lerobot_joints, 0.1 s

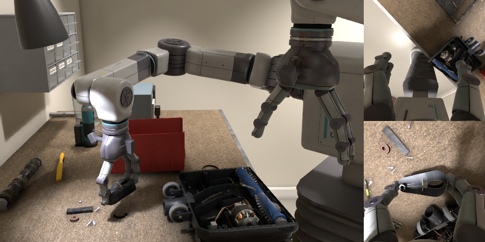R joints 119 68 -116 88 -84 87 2, 544 -427 64, -4 -4 -100, -96 -28 5, 91, tips 0 -58 146, 12 50 147, -12 52 147. L joints 115 17 -80 79 -76 107 -24, 490 -14 281, 0 0 -100, 0 -100 0, 126, tips 0 75 145, 12 -74 147, -12 -74 147. Torso joints 233. Camera 1005 203 486, -70 -64 -31, -68 74 0
{"right_j1.pos": 119.1, "right_j2.pos": 67.9, "right_j3.pos": -115.8, "right_j4.pos": 88.1, "right_j5.pos": -83.6, "right_j6.pos": 86.7, "right_j7.pos": 1.6, "right_grip.pos": 72, "right_thumb_x.pos": 0.0, "right_thumb_y.pos": -57.9, "right_thumb_z.pos": 145.9, "right_index_x.pos": 11.5, "right_index_y.pos": 49.6, "right_index_z.pos": 146.9, "right_middle_x.pos": -11.5, "right_middle_y.pos": 51.6, "right_middle_z.pos": 147.0, "left_j1.pos": 115.5, "left_j2.pos": 16.7, "left_j3.pos": -80.1, "left_j4.pos": 79.4, "left_j5.pos": -75.8, "left_j6.pos": 107.1, "left_j7.pos": -23.8, "left_grip.pos": 100, "left_thumb_x.pos": 0.0, "left_thumb_y.pos": 75.1, "left_thumb_z.pos": 145.4, "left_index_x.pos": 11.5, "left_index_y.pos": -74.1, "left_index_z.pos": 146.5, "left_middle_x.pos": -11.5, "left_middle_y.pos": -74.1, "left_middle_z.pos": 146.5, "t1.pos": 233.1}

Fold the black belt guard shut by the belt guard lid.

{"right_j1.pos": 115.6, "right_j2.pos": 67.0, "right_j3.pos": -114.4, "right_j4.pos": 80.1, "right_j5.pos": -74.3, "right_j6.pos": 88.4, "right_j7.pos": -6.0, "right_grip.pos": 61, "right_thumb_x.pos": 0.0, "right_thumb_y.pos": -44.5, "right_thumb_z.pos": 146.8, "right_index_x.pos": 11.5, "right_index_y.pos": 40.3, "right_index_z.pos": 147.0, "right_middle_x.pos": -11.5, "right_middle_y.pos": 39.5, "right_middle_z.pos": 147.1, "left_j1.pos": 115.5, "left_j2.pos": 16.8, "left_j3.pos": -80.1, "left_j4.pos": 79.4, "left_j5.pos": -75.8, "left_j6.pos": 107.1, "left_j7.pos": -23.8, "left_grip.pos": 100, "left_thumb_x.pos": 0.0, "left_thumb_y.pos": 75.1, "left_thumb_z.pos": 145.4, "left_index_x.pos": 11.5, "left_index_y.pos": -74.1, "left_index_z.pos": 146.5, "left_middle_x.pos": -11.5, "left_middle_y.pos": -74.1, "left_middle_z.pos": 146.5, "t1.pos": 233.1}
